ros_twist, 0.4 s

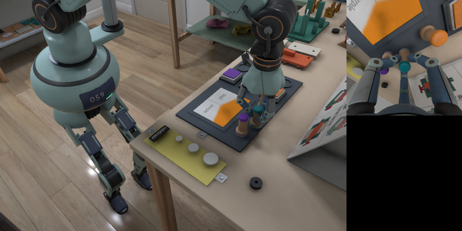R 587 168 48, 0 0 -100, 85 52 0, 16, tips 0 -15 146, 14 8 146, -14 8 146. Base. Camera 822 -320 541, -55 47 -69, 70 70 -9

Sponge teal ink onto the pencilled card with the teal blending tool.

twist: {linear: {x: -0.048, y: 0.041, z: 0.069}, angular: {x: 0.00, y: 0.00, z: 0.00}}
gripper: {position: 0.001}
thumb: {thumb_x: 0.000, thumb_y: 0.003, thumb_z: 0.000}
index: {index_x: 0.000, index_y: 0.000, index_z: 0.000}
middle: {middle_x: 0.000, middle_y: 0.000, middle_z: 0.000}
cmd_vel: {linear: {x: 0.000, y: 0.000}, angular: {z: 0.000}}
